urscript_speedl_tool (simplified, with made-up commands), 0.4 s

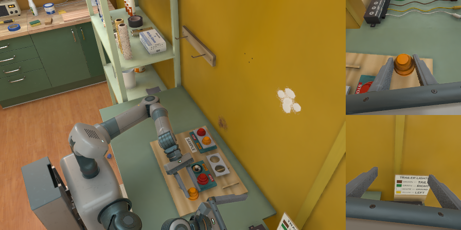R 204 834 424, 91 29 29, 29 5 -96, 128. L 30 1125 701, 41 68 -61, -83 0 -55, 49. Base. Camera 2064, -4 68 73, 100 5 0

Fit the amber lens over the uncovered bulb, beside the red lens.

right: speedl(in_tool([0.000, -0.001, -0.001, 0.00, 0.00, 0.00]), a=5)
right: rq_move(0)
left: speedl(in_tool([-0.094, -0.159, -0.135, 0.04, 0.00, -0.03]), a=5)
left: rq_move(173)
set_base([0.000, 0.000, 0.000])
